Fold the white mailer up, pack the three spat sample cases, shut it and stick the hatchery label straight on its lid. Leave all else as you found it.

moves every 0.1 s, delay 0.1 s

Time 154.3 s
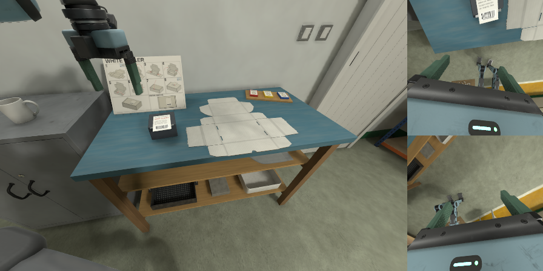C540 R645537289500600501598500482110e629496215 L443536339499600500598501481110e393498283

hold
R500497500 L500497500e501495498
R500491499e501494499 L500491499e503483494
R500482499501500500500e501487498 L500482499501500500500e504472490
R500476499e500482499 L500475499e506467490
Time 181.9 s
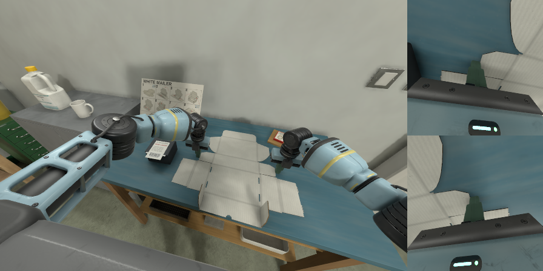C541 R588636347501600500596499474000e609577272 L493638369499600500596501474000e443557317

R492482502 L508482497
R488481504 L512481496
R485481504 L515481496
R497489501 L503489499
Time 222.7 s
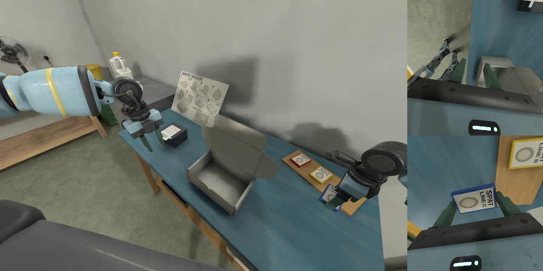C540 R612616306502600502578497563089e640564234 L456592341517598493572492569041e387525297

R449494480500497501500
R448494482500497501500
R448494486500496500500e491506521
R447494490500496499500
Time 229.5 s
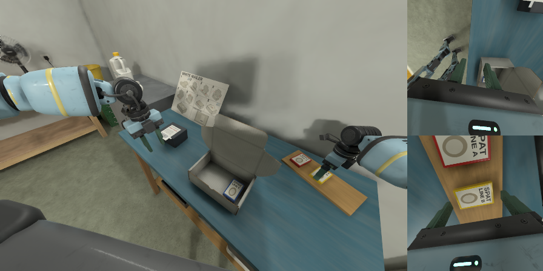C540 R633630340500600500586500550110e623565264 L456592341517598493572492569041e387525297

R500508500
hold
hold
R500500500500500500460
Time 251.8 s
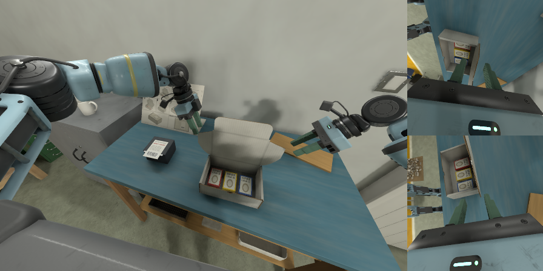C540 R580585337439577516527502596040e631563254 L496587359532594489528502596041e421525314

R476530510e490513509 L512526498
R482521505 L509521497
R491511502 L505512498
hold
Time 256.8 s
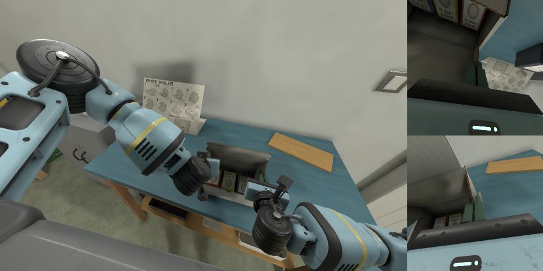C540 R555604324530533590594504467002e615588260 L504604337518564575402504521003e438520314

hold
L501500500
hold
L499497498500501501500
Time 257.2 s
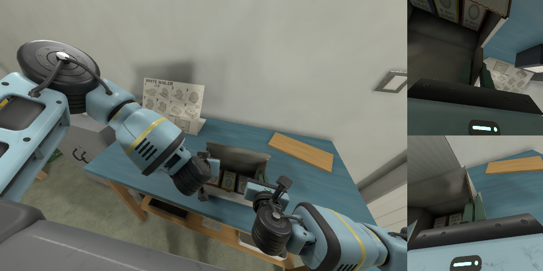C540 R554604324530533590594504467002e614588260 L504604337518564575402504520021e437520314

L495484488500503502500e495482494
L491470479499506502500e487471488
L490466484499511504500e474466485
L490471496498516505500e460477486
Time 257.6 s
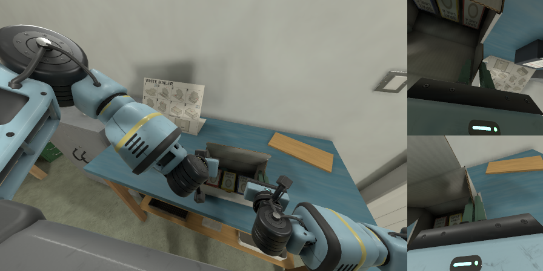C540 R554604324529533590595504468002e614588260 L503598332520565573403502525021e435514312

Re500499500 L490475506497517506500e453487486
L491479510497517506500e453495487
L493481512498517506500e461498487
L494481512498517506500e465499487
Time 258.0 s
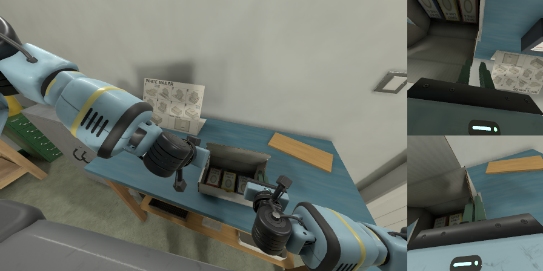C540 R554604324529533590594504468002e615588260 L499587333531570565412496547021e417507306

L497481512498518506500e473499488
L498484512498518506500e479500490
L501486512498517506500e487501494
L504486512498517506500e491502497
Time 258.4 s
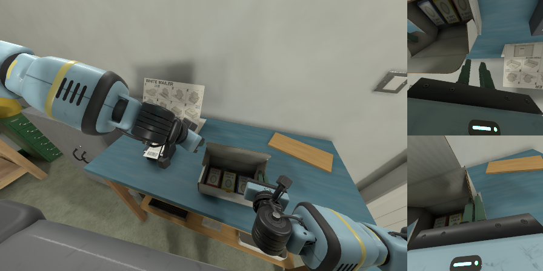C540 R554604324529533590595504468002e615588260 L497580338540575553427490568021e405507301

L508487511498518506500e497504501
L510491510498518506540e503502503
L514490510498517506540
L517491510498517506540
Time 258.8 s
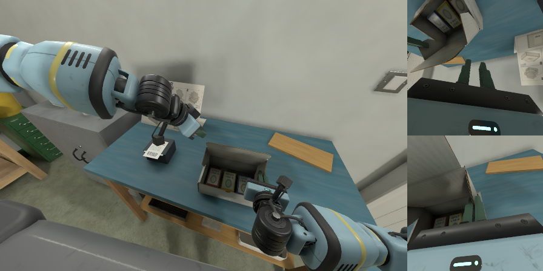C540 R554604324529533590595504468002e615588260 L500574343545580540448487584023e404507301

L520494508498518506538
L522496506498518506500
L522497503498517505500
L522498501498517505500
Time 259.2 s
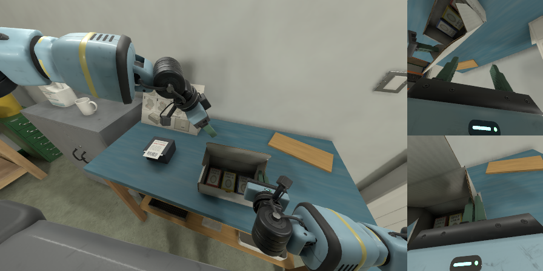C540 R554604324529533590595504468002e614588260 L508571346545585526472486595076e412509305

L522500499498518506500
L523501496498517506500
L523503494499517506500
L523504492499517506500e532505507
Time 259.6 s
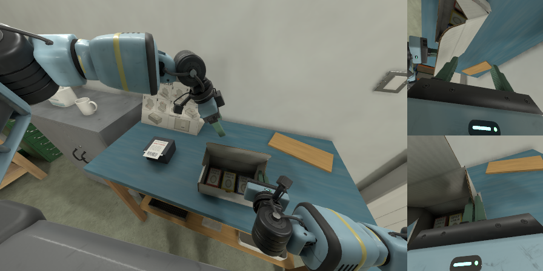C540 R554604324529533590595504468002e614588260 L517571346543590511498489599075e422514310

L522505491498517506500e531505505
L520505489498516505500e528506504
L510508485499510503500e514503502
L500511482
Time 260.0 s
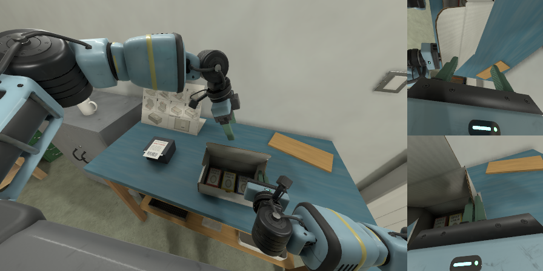C540 R554604324529533590595504468002e614588260 L527573342536593499524492597075e435516313

L495510483
L495509486
L496511487
L496515487
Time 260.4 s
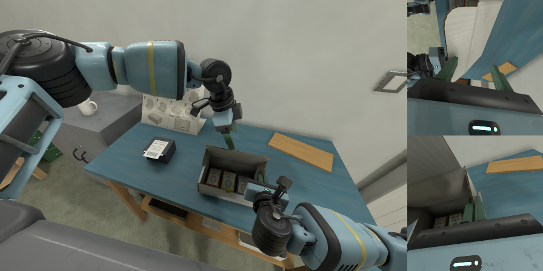C540 R554604324529533590595504468002e615588260 L526577335535594498526492596075e434516313

L496519489
L497522491
L498523496
L500523500
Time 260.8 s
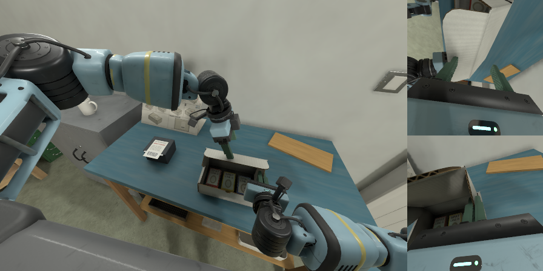C540 R554604324529533590595504468002e615588260 L525583330535594498526493596075e432518313

L501522504
L501520507
L501517506
L501514504500500500490
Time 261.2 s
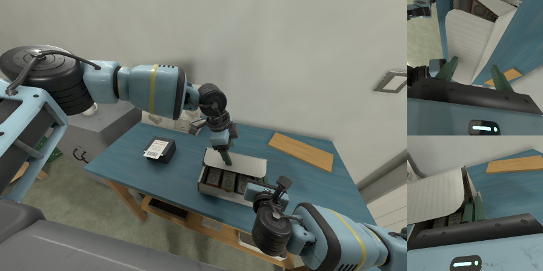C540 R554604324529533590595504468002e615588260 L525591331535594497527493596076e433522315

L500510500
L500507499
hold
hold
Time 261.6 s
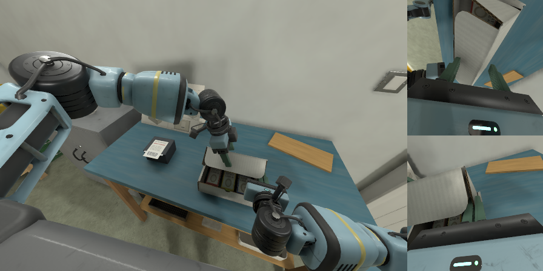C540 R554604324529533590595503468002e614588260 L525595331535594496527494596066e433524315

hold
L500502501501500500486
hold
hold
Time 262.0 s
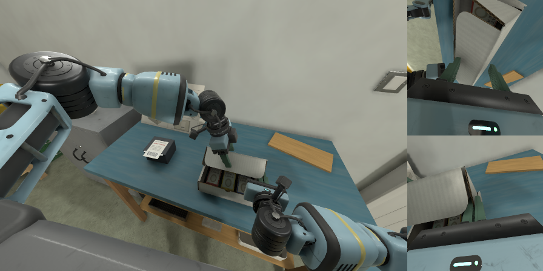C540 R554604324530533590595503467002e614588260 L525595331535594497527494596058e433524315

hold
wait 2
R500502500499500501516
hold
hold
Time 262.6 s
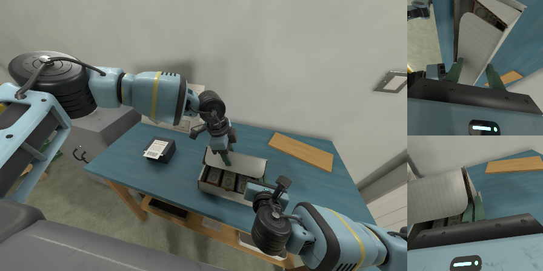C540 R554605324530534589594503467008e614588260 L525595331535594497527493596053e433524315

hold
R498502491
R494508476e498507496
R501510470e505505490
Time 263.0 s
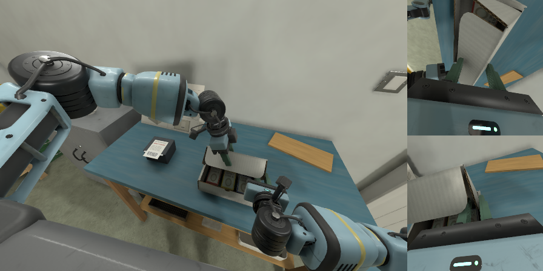C540 R554605322530534589594503467018e614588260 L525595331535594497527493596053e433523315

R520505478e520496480
R527503490499497500500e531486475
R518505502497490500500
R507506508495486500482
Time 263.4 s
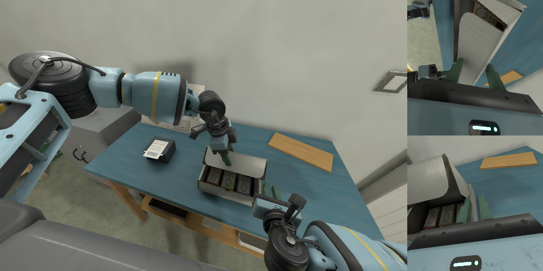C540 R560608313528535590595503469018e621587253 L525595331535594497527493596053e433524315

R502507509494485500500
R498508507495484500500
R496509505495484500500
R493510504495485500500
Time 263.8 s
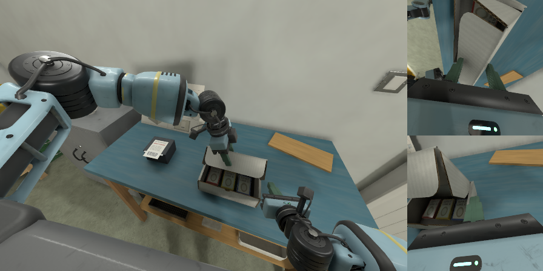C540 R561611317508541591600501491000e631579245 L525595331535594497527493596053e433524315

R490511503495485500500e509486495
R491513502496487500500
R495515501
R498514500
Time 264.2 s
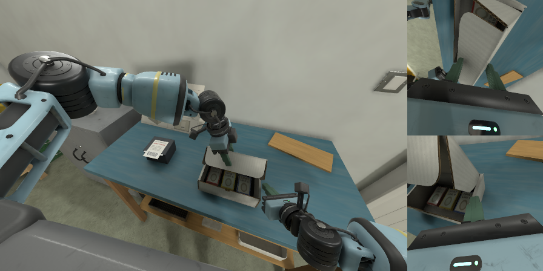C540 R557615318489546588599500512000e634573243 L525595331535594497527493596053e433524315

R498510500
hold
hold
hold
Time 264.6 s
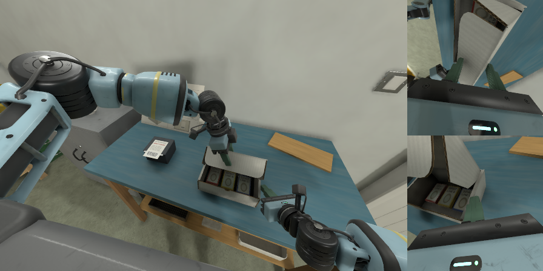C540 R557618319489546588599500513000e634575242 L525595331535594497527493596053e433524315

L500507499506502498500e499493498
L499513496513503496500e496487496
L497517493517502496500e497484495
L496518492518500495500e501485495
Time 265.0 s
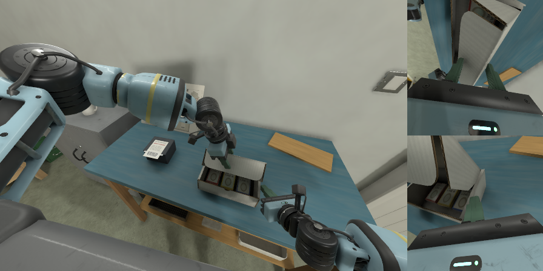C540 R557618319489546588599500513000e634575242 L524598330538592508529480594052e432521315

L496518491517500495500e503491497
L496518491516501495500e498509503
R499502500 L497519492516500495500e494526508
L497518494516500495500e493535509
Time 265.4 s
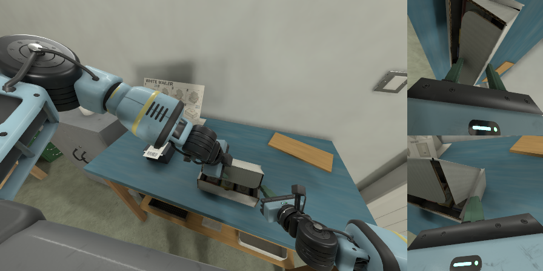C540 R557618318488546588599500513000e633575242 L523605325545584529528456585053e432518314

L498516496515500495500e497534507
L499516495513499495500
L498516492505499498500
R501500500 L497516488494500501518
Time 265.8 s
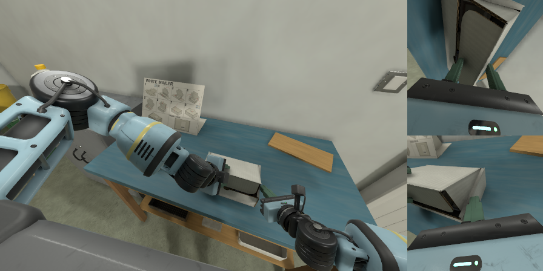C540 R557619318488547588599500513000e634575242 L522612322550574545524438575053e430532317

R511488498499498500500 L496516486487501504500
R525474495497496499500 L495517485485500505526e504493500
R528473496495491497500 L496515486484500505500
R522482499494487495500 L496514488484500505515
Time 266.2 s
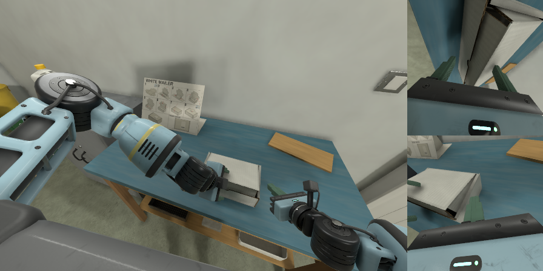C540 R564612317485550586598499518000e638569237 L520618316546583532527453584089e431533317

R515489503493485494500 L498512491485500505500
R512492505493485495500 L499511496487500504500
R511493505493485495500 L500509499492500502500e508495499
R510495504493485495500 L500505500497500501500e504498500
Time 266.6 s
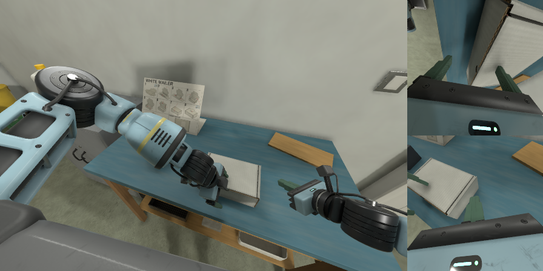C540 R570607318472560575592493539000e643556229 L519623313541590514529473592100e433530317

R509496505492484494500 L499486500498500500500e497487497
R508498505492484494500 L496464501497498499500e487473493
R508495506493485494500 L490459505495495495500e472474491
R508499504492485494500e497482513 L482473505492491492500e461490492
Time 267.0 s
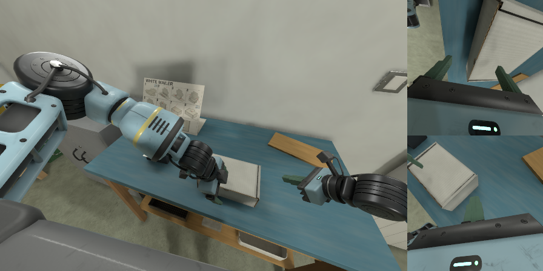C540 R574606320462570560579490560000e643547230 L518614314541590512526476593100e432524315

R507499505492484494500e496484515 L478487507490489491500
R507498506493484494500e495488515 L477494509489488491500
R507500504492484494500 L477501508489488490500
R507498505493484494500 L477500508489488490500e457520489
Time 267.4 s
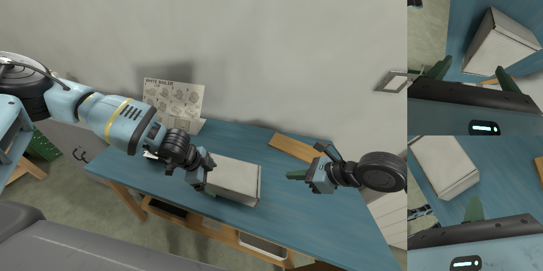C540 R577605322458580542562492578000e642541235 L509609317552585507508488599100e415523312

R507499504493484494500 L477501508489489490500e457526487
R508499504492484494500 L477500508489488490460e460524485
R508499505492484494500 L476501508490488491460e465519483
R508499505493485494500 L477501508490489491460e468517482
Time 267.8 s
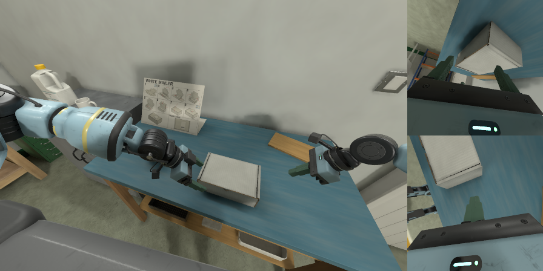C540 R580604324457588523542497591000e639539243 L499609320563578504489504599086e397532306

R505498503496490496500 L477500509489488490460e469516480
R502501500498496498500 L477503509489488490466e470520479
L478501509490489490500e473520478
L478502509489489490500e476520478
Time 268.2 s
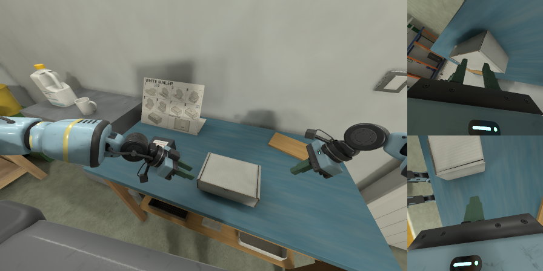C540 R582603325459590513530500595000e636538249 L489609323573568504474522594031e384540297

L477503509489488490500
L476503509489488491500
L476502509490488490500
L477503509490489490500
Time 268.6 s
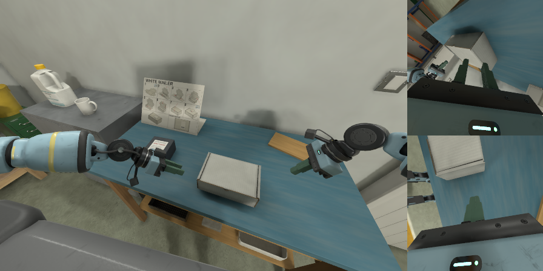C540 R582604325460591513530500595000e636538249 L479610327581558508463541584031e374548287

L476504510489488490500
L477503510489488490500
L477503510489488490500
L477503509490489491500
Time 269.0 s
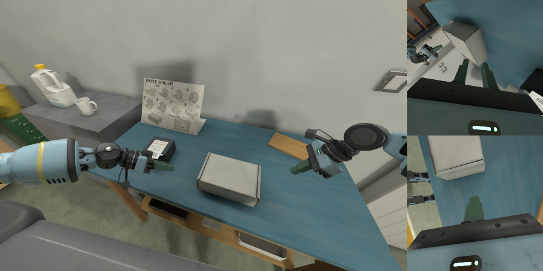C540 R582604325460591513530500595000e636538249 L469611331587547514457559568031e368554278

L476503510490489491500
L476503510489488490500
L476504510489488490500
L476504510490488490500
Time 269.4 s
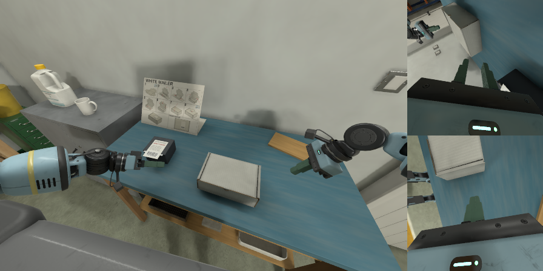C540 R582604325460591513530500595000e636538249 L459613335590537523456575550031e365557271

L475503511490488490500
L476503510490488490500
L476504510489488490500
L476505510489488490500
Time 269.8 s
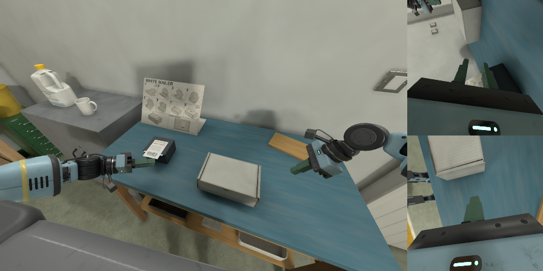C540 R582604325460591513530500595000e636538249 L449614339590528534461587530031e363557267

L475504511490488490500
L475504511490488491500
L475503510489489490500
L475504510489489490500
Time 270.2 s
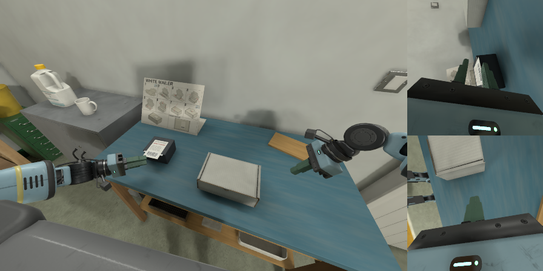C540 R582604325460591513530500595000e636538249 L438616344586522545471595510031e362558264

L474504510489488490500
L475504510490488491500
L483503507493492494500
L494501503
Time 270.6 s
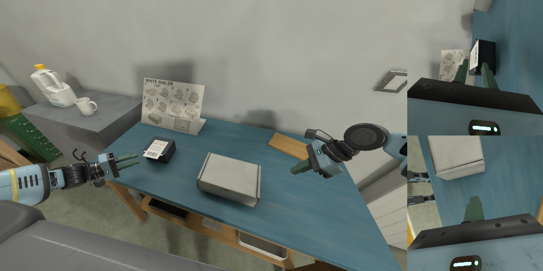C540 R582604325460591513530500595000e636538249 L427618348581518556484598491031e361557263

hold
hold
hold
hold
L517504507
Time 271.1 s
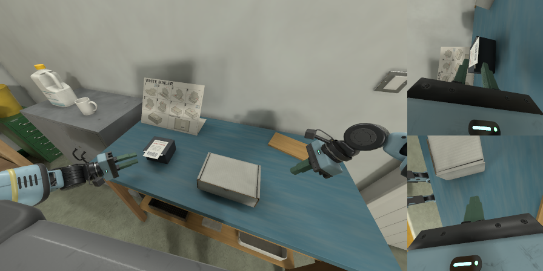C540 R582604325460591513530500595000e636538249 L427618348580518557486598490031e361557262

L532508514e510514518
L530507515
L518503511
L508502505
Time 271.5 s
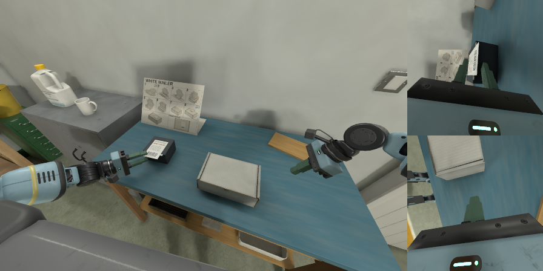C541 R582604325460591513530500595000e636538249 L437620353580518557485598490031e364562268

hold
hold
L500500500500500500470
hold
hold
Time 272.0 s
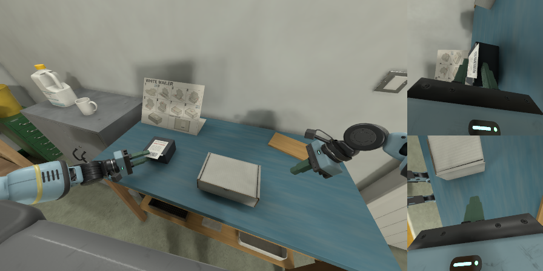C540 R582604325460591513530500595000e636538249 L438620354580518557485598490031e365563269

hold
hold
hold
hold
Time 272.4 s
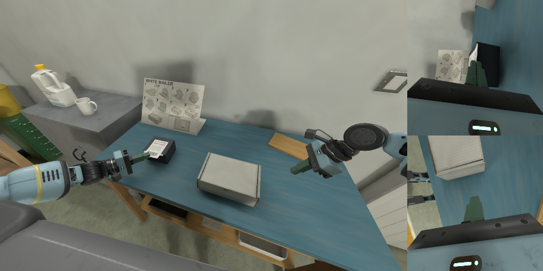C540 R582604325460591513530500595000e636538249 L438620354580517557486599490000e365563269

hold
L498495494
L498486489
L502470486500500501500
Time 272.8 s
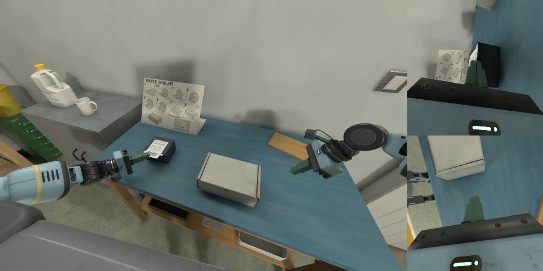C540 R582604325460591513530500595000e636538249 L438619353580517557487599490000e364562268

L511461486
L527468485
L542481485500501500500
L547491485
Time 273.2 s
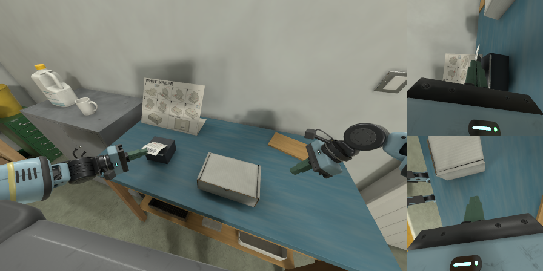C540 R582604325460591513530500595000e636538249 L443606348580517557486598490000e361555263

L545493486500501500500
L537496487
L527497490500501500500
L521498492500501500500
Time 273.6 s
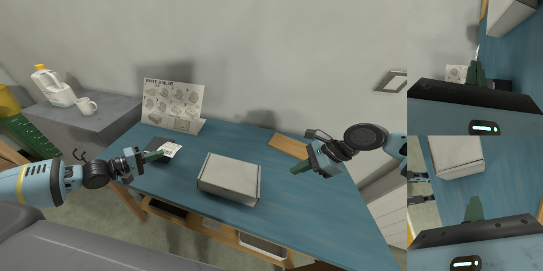C540 R582604325460591513530500595000e636538249 L462602342581517556486598490000e363562266

L520498493500501500500e505510505
L520499493
L525498492
L530499489500501500500
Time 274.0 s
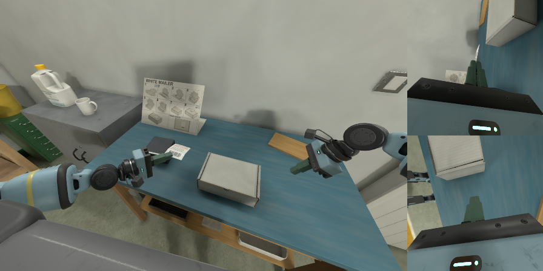C540 R582604325460591513530500595000e636538249 L471602339582517555486598490000e365566268

L535499488
L540501487e520502532
L546502485500501500500e528500540
L550503484e536498545
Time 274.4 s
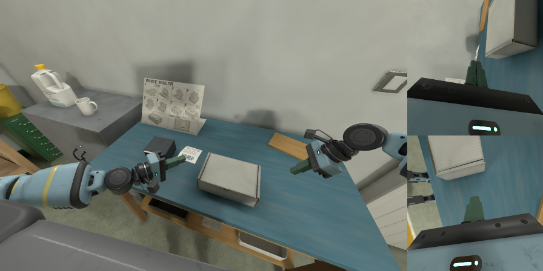C540 R582604325460591513530500595000e636538249 L486601334582517554486599490000e371568279

L551503484e543497546
L552505484499501501500e550496546
L552507485e556494544
L551507486500501500500e561492539
